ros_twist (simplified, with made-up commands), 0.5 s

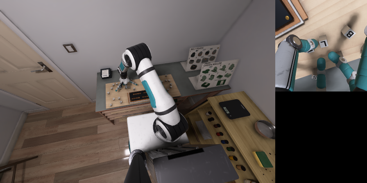R 587 206 899, 0 0 -100, 99 17 0, 30, tips 0 -23 147, 113 -37 129, 13 18 146, -13 18 146, -113 -37 129. Base. Head -10 60. Camera 9 176 1747, 49 -9 -87, -17 -98 0

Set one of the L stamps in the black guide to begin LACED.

twist: {linear: {x: 0.001, y: -0.005, z: -0.033}, angular: {x: 0.00, y: 0.00, z: 0.06}}
gripper: {position: 0.030}
thumb: {thumb_x: 0.000, thumb_y: 0.000, thumb_z: 0.000}
index: {index_x: 0.000, index_y: 0.000, index_z: 0.000}
middle: {middle_x: 0.000, middle_y: 0.000, middle_z: 0.000}
ring: {ring_x: 0.000, ring_y: 0.000, ring_z: 0.000}
little: {little_x: 0.000, little_y: 0.000, little_z: 0.000}
cmd_vel: {linear: {x: 0.000, y: 0.000}, angular: {z: 0.000}}
head: {pan: 0.00, tilt: 0.00}
